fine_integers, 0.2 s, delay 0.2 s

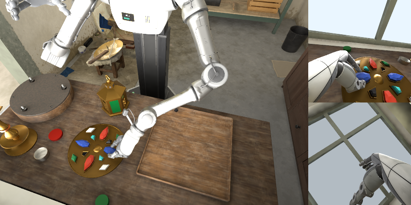R 594 -76 590, 73 67 -13, 67 -69 28, 104, tips 9 -10 133, 25 112 135, 7 113 135, -11 113 131. L 705 55 28, 8 -69 -72, -99 -13 2, 14, tips 15 -29 134, 16 -70 135, 7 -49 68, -11 -47 60. Base. Camera 995 356 806, -60 -19 -77, -28 96 -2
59406,-7644,59002,-18891,-10561,-18446,10370,876,-995,13308,2490,11224,13492,653,11268,13535,-1139,11308,13135,70536,5506,2821,19015,-16567,7485,1396,1509,-2933,13388,1640,-7045,13515,734,-4853,6768,-1079,-4697,6039,0,0,0

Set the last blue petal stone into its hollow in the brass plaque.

59381,-7641,59017,-18881,-10561,-18461,10370,877,-993,13308,2491,11222,13493,654,11266,13535,-1140,11305,13136,70487,5578,1927,19029,-16559,7480,41,1509,-4433,12988,1915,-5660,13104,735,-4855,6762,-1078,-4704,6041,3,-12,-3
